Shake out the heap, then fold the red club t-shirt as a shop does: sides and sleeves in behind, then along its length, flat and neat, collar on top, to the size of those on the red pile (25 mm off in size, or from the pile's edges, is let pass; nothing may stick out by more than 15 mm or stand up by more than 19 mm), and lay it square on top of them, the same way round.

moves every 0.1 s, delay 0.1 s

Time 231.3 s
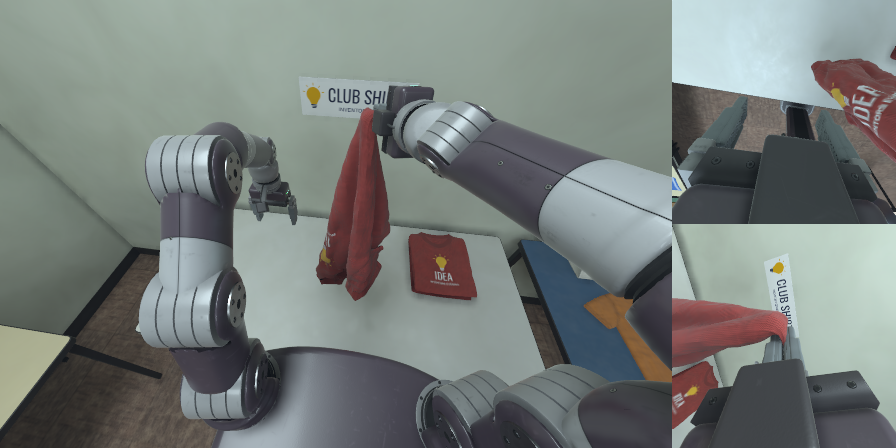C549 R522552369480531593502405532006e554530249 L455639376500600500599500485094e457548316

R500481498
R501481498
R501482498
R500482498
R500486498
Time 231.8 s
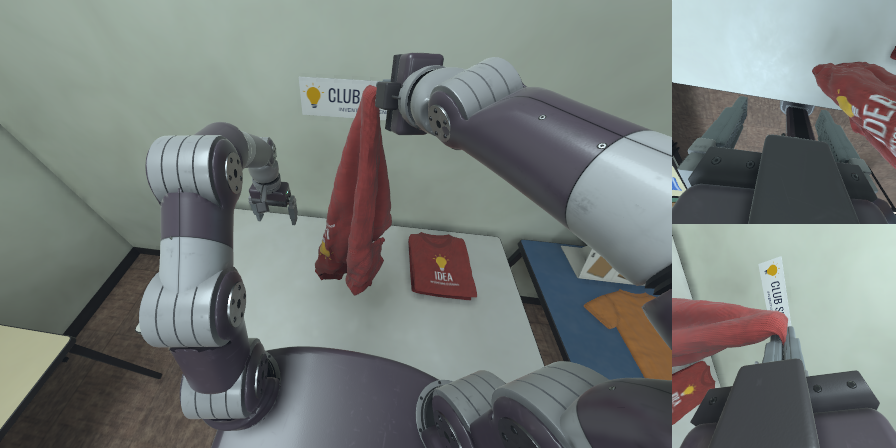C549 R521543369480531593502405532006e554530249 L455639376500600500599500485094e457548315

hold
R501503498
R501511498
R501516498
R500517498
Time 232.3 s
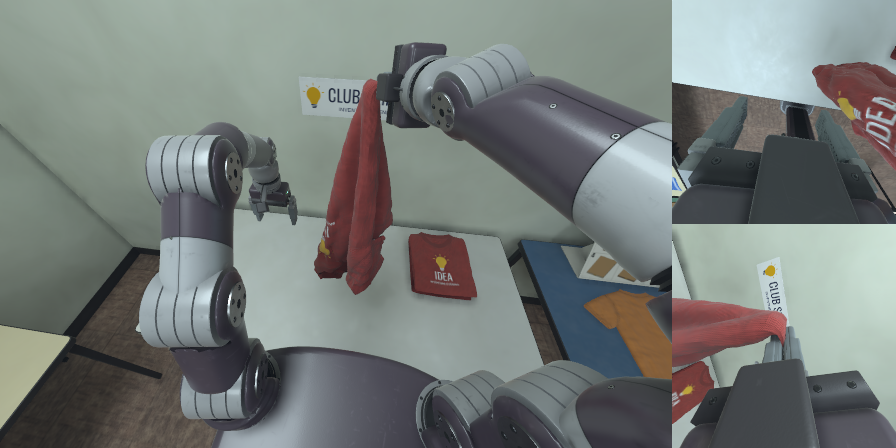C549 R522544369480531593502405532006e554530249 L456639376500600500599500485094e457548315

R500517498
R500517498
R501517498
R501517498
R500517498
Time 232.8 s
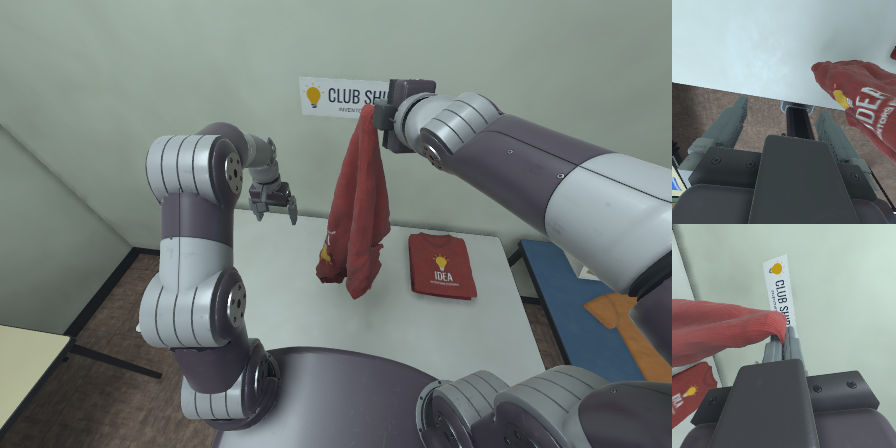C549 R522554369480531593502405532006e554530249 L456639376500600500599500485094e457548315

R500517497
R500517497
R500517498e499503503
R501518498e499502503
R500519498e499502505
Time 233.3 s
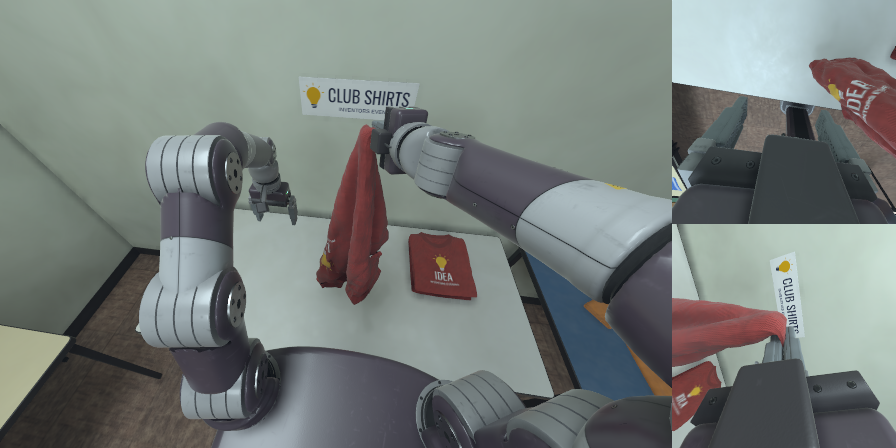C549 R522563369480531593502405532006e554531250 L455639376500600500599500485094e457548315

R500518499
R500517499
R501516498
R500510497
hold
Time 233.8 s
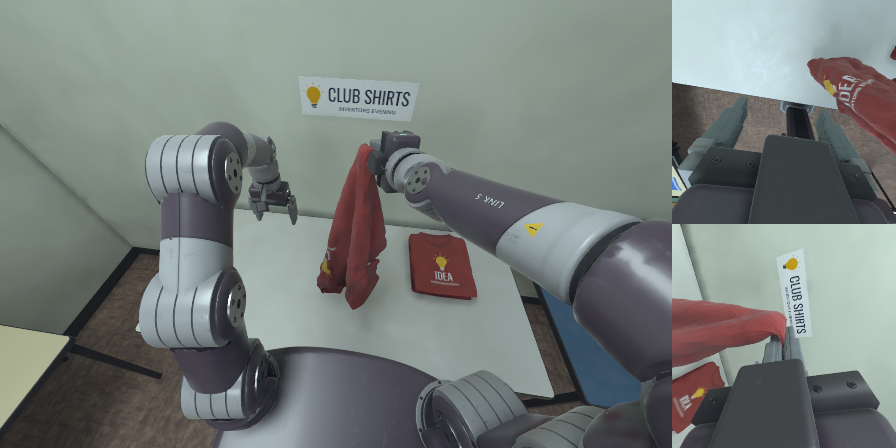C549 R522573369480531593502405532006e553533252 L455638376500600500599500485094e457547315

R500494498
R501486498
R500482498
R500480498
R500482498
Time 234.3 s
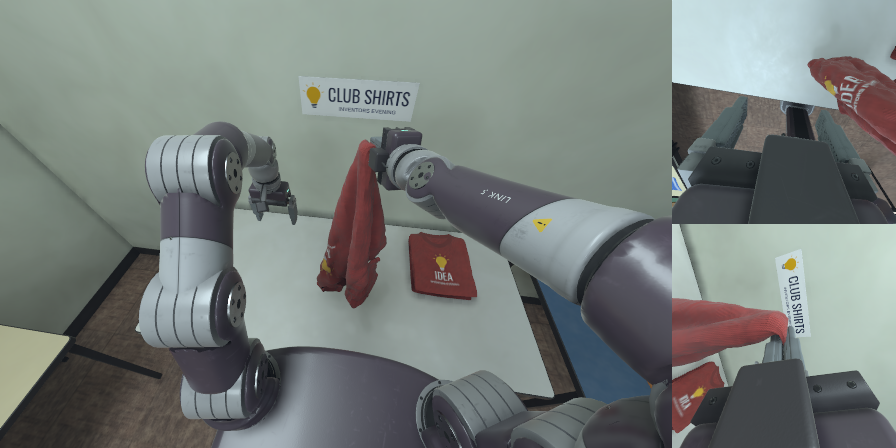C549 R522568369480531593502405532006e553531251 L455638376500600500599500485094e457548315

R500482498
R500481498
R500480498e501498497 Le500499500
R500479498
R499477498
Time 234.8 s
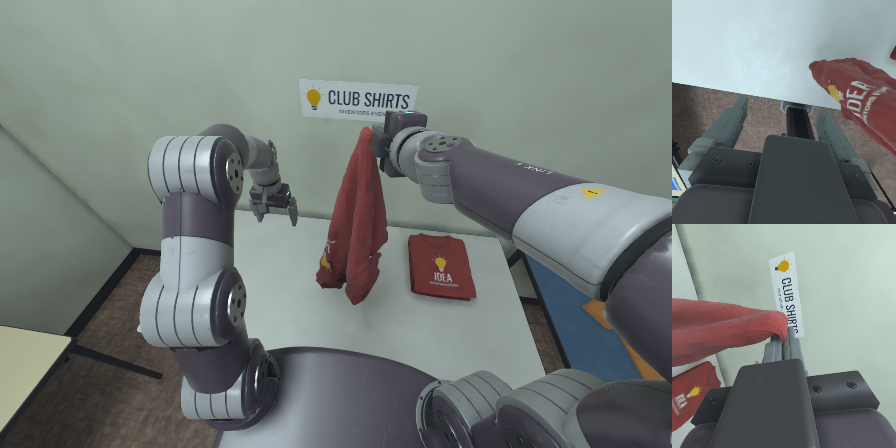C549 R522561369481531593502405532006e554531249 L456640376500600500599500485094e457548315

R499476498
R500481498
R501482498
R501482498
R501481498
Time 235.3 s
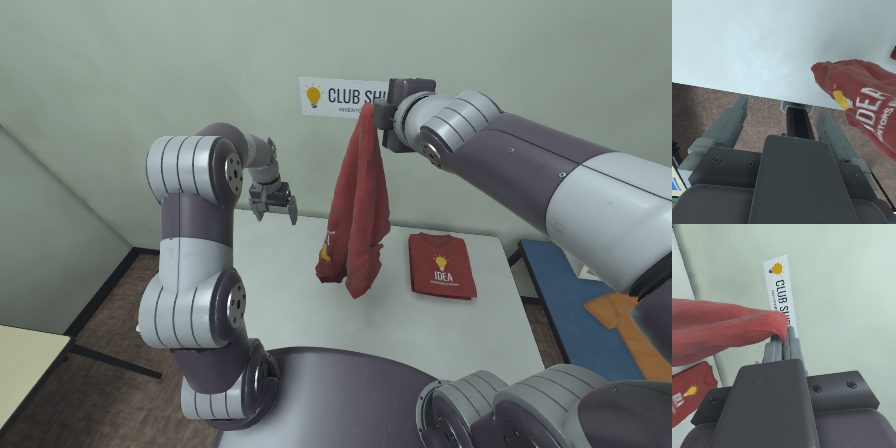C549 R522550369480531593502405532006e554530249 L456639376500600500599500485094e457548315

R500482498
R500482498
R500482498
R501488498
hold
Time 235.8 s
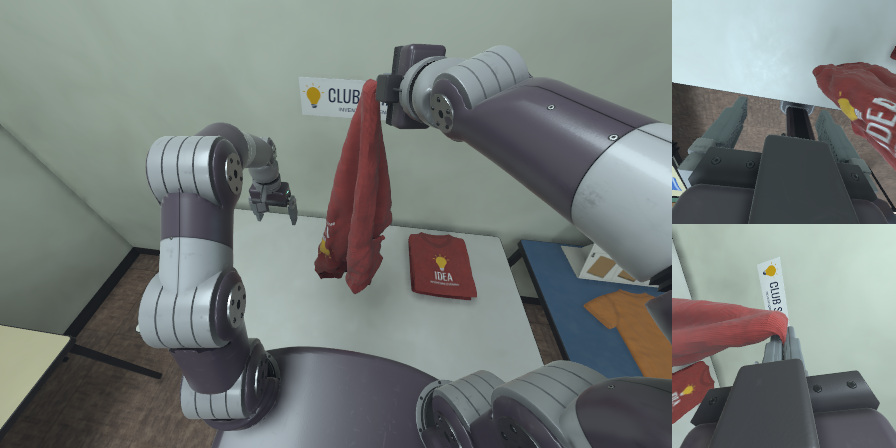C549 R521541369480531593502405532006e554530249 L456639376500600500599500485094e457548315

hold
R500499498
hold
hold
hold
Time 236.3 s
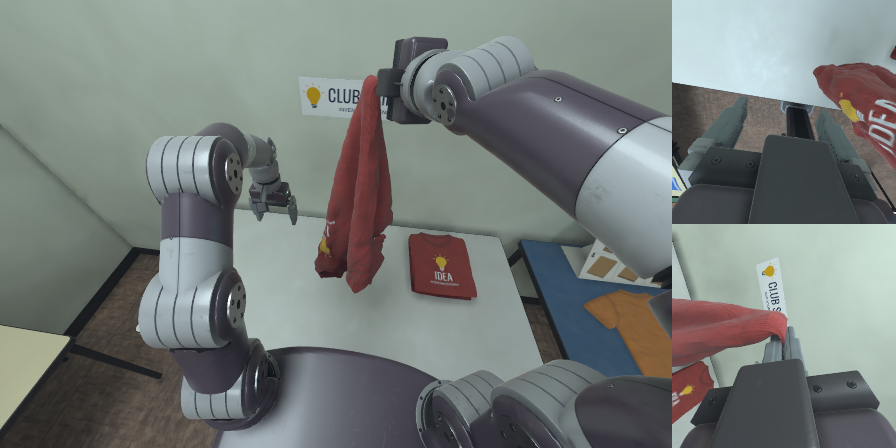C549 R521540369480531593502405532006e554530249 L455639376500600500599500485094e457548315

hold
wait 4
R500499503 L506504496504501500500
R500499509 L512510494508502500500
R500498513 L516513493511502499500
R499498516 L519516491512502499496
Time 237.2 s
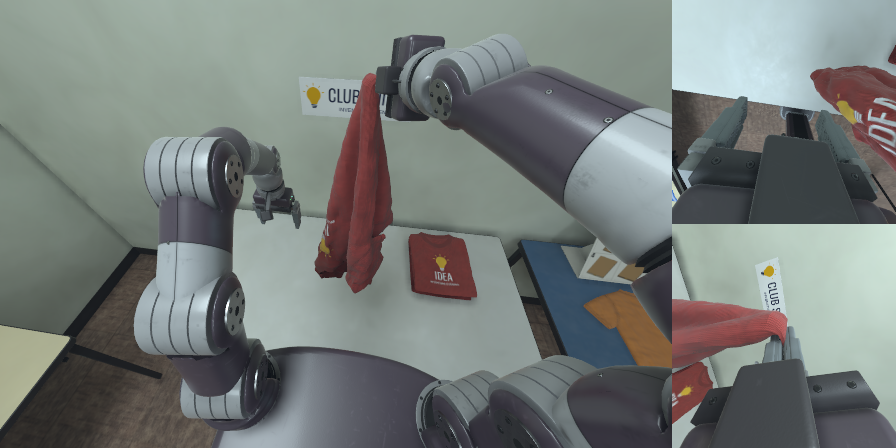C549 R521540373480532593502405533006e553530253 L460643374500599510599502483094e459546312

R499498519 L522518490514503498500
R499498522 L525520489517505498494
R499498523 L525521489517505498500
R499498523 L526521488517505497500
R499499523e497502513 L526521488517506496500e508511493
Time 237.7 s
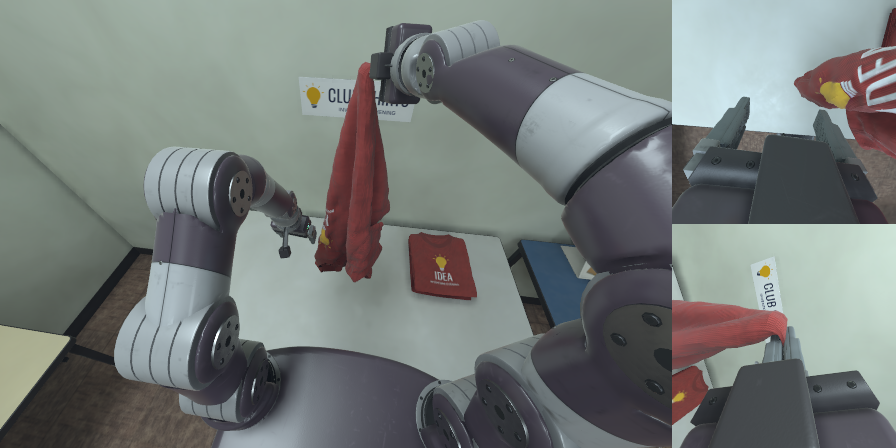C549 R520540386480532593502406533006e549530266 L473655370505592539597504476088e464547305

R499499522e495504523 L526520488516506495497e509514498
R498498522 L528520488516506494500
R498498523 L528519488516507494500
R499498525 L528519488516507494500
R499498524 L527520488515507493497
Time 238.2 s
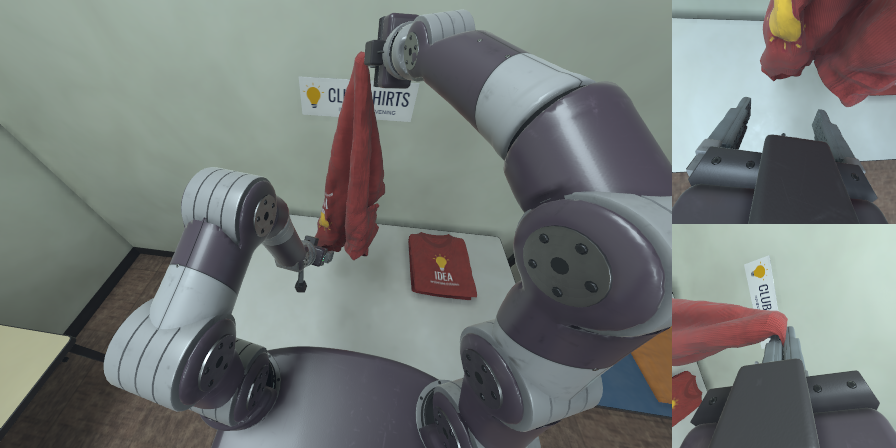C549 R519540400480532593502406533006e546533280 L488666364520575563594504466085e470557307

R499498517 L527520487515507492500
R499498507 L526518487514507492500
L524516487513507492500
R500498497 L521514488511506493500
L517512490509505494500
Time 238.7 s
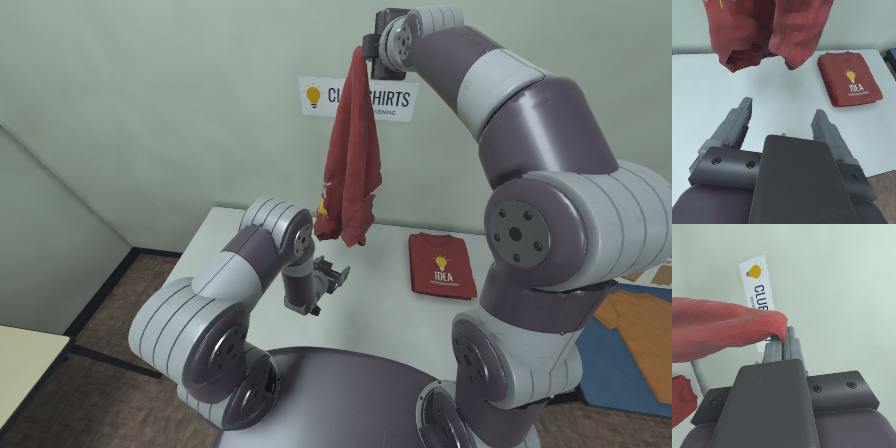C549 R519540405480531593502405532006e545535285 L501676358537554576590501456082e480576313

L513509493507504495497
L507506495504503497497
L502502498
hold
hold
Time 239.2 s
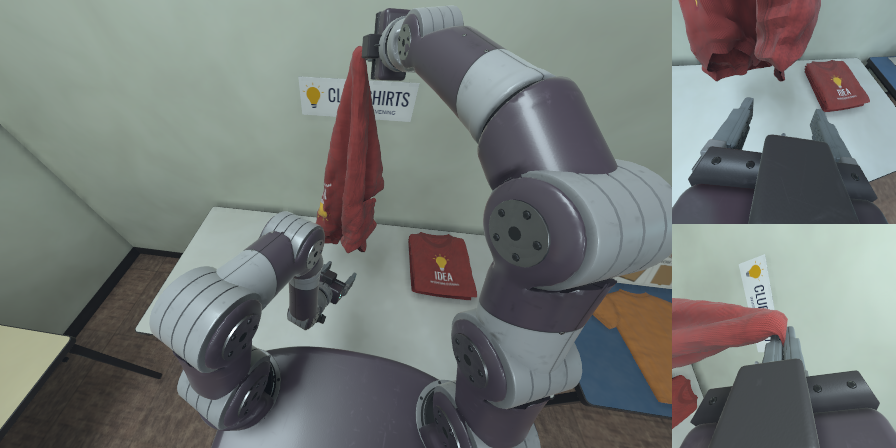C549 R519540405480531593502405532006e545535285 L505679356542547577588500452079e482583314

hold
hold
L500499499
hold
hold
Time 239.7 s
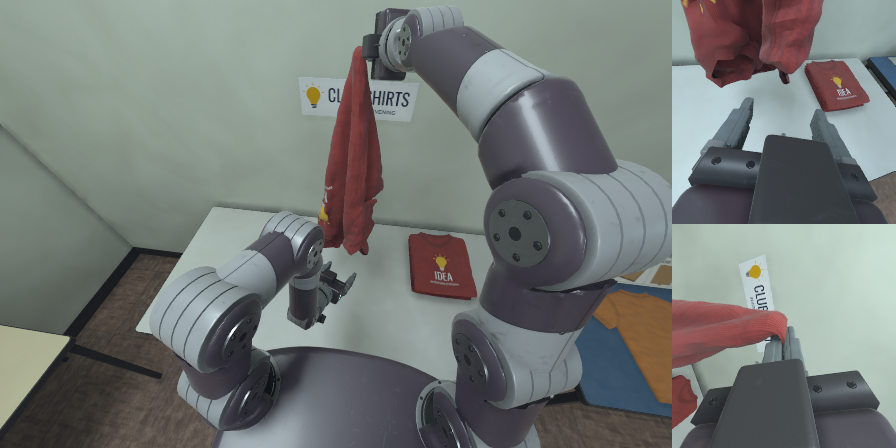C549 R519540405480531593502405532006e545535285 L505679356542547577588500452079e482583314

hold
hold
L500499498
R499498497
hold
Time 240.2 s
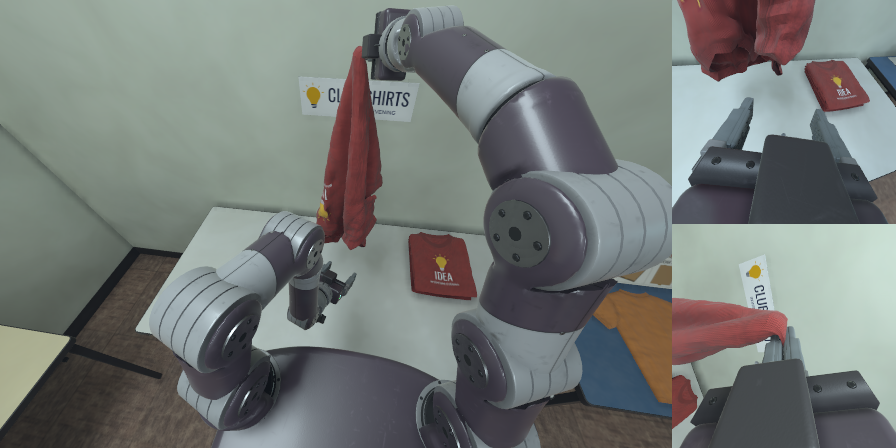C549 R519540405480531593502405532006e545535285 L505679356542547577588500452079e482583314

hold
R500499498
hold
hold
hold
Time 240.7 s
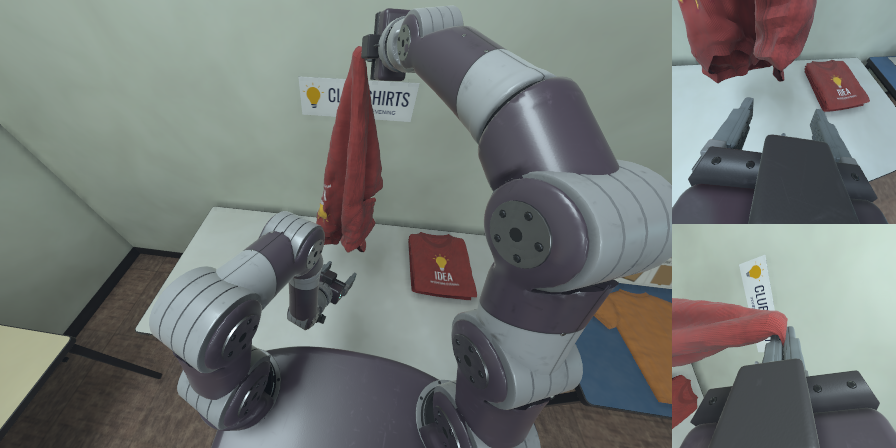C549 R519540405480531593502405532006e545535284 L505679356542547577588500452079e482583314

hold
hold
hold
hold
hold
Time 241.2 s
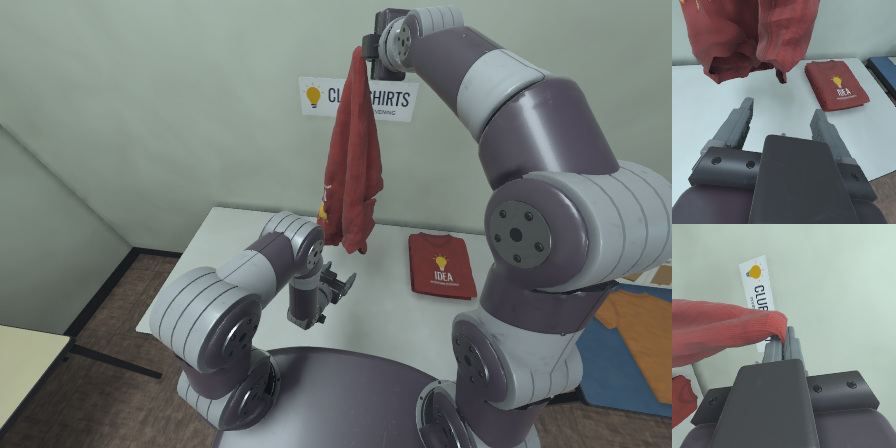C549 R519540405480531593502405532006e545535284 L505679356542547577588500452079e482583314

hold
hold
hold
hold
hold
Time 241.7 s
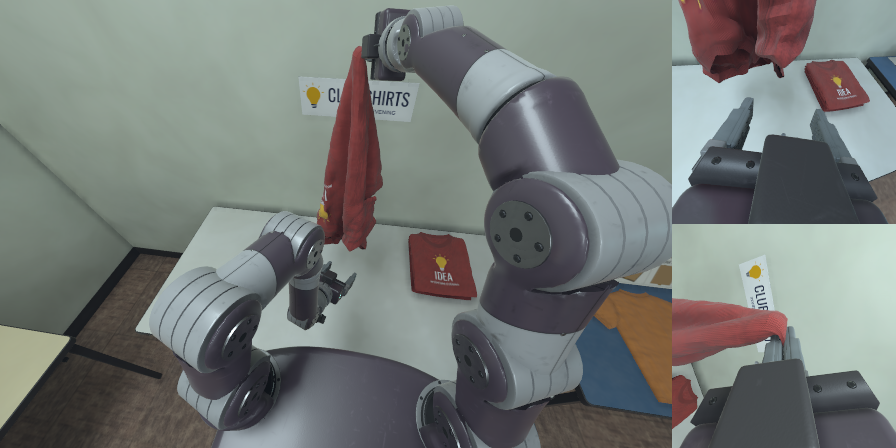C549 R519540405480531593502405532006e545535284 L505679356542547577588500452079e482583314

L502499506502497499500
L504500514504494499500
L505501520505492499500
L505501524505491498500
L506500528505490498500
